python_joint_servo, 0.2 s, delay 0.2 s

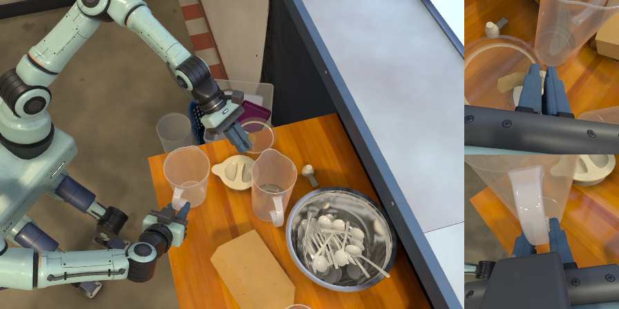R joints 1 55 33 68 11 54 -96, 429 134 68, -16 83 -54, 98 20 2, 22. L joints 69 32 77 94 123 -27 6, 502 330 144, 71 -16 -68, -20 -98 2, 9. Torso joints 210. Camera 770 -187 1101, -25 43 -86, 87 49 -1
right.servo_j([0.015, 0.961, 0.568, 1.190, 0.193, 0.940, -1.668])
right.gripper.move(0.022)
left.servo_j([1.212, 0.559, 1.341, 1.634, 2.149, -0.479, 0.098])
left.gripper.move(0.009)
torso.move(0.210)

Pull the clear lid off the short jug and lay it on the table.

right.servo_j([0.017, 0.962, 0.570, 1.190, 0.194, 0.942, -1.670])
right.gripper.move(0.000)
left.servo_j([1.069, 0.940, 1.329, 1.230, 2.126, -0.627, -0.306])
left.gripper.move(0.000)
